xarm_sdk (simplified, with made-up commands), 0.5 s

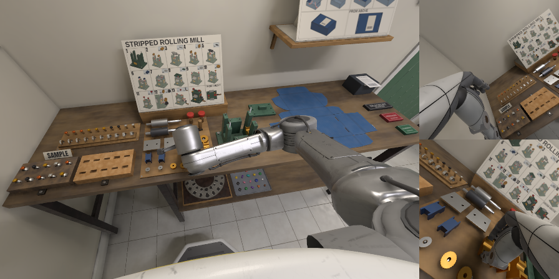R 537 31 29, 0 0 -100, 100 7 0, 11, tips 15 32 134, 16 71 135, 7 47 69, -11 45 61. L 435 517 445, 0 0 -100, -100 0 0, 104, tips 9 10 133, 25 -112 135, 6 -113 135, -11 -113 131. Base. Head -9 51. Camera 129 -9 602, 61 -10 -78, -16 -99 0
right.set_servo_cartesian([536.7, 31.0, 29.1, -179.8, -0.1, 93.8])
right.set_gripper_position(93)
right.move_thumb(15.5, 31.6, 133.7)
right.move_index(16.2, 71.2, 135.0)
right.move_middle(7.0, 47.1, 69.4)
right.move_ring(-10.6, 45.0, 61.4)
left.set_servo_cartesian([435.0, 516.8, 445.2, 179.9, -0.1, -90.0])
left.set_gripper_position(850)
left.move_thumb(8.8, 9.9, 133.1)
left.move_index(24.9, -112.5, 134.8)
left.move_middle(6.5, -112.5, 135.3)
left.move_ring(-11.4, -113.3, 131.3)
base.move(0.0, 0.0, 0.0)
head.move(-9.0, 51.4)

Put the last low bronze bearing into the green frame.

right.set_servo_cartesian([526.4, 43.4, 32.8, -180.0, -0.1, 75.3])
right.set_gripper_position(0)
right.move_thumb(16.5, 48.4, 128.8)
right.move_index(18.6, 56.1, 131.0)
right.move_middle(7.0, 47.5, 68.4)
right.move_ring(-11.0, 46.4, 60.2)
left.set_servo_cartesian([434.9, 517.1, 445.1, 179.9, -0.1, -90.0])
base.move(-0.2, -0.1, 0.0)
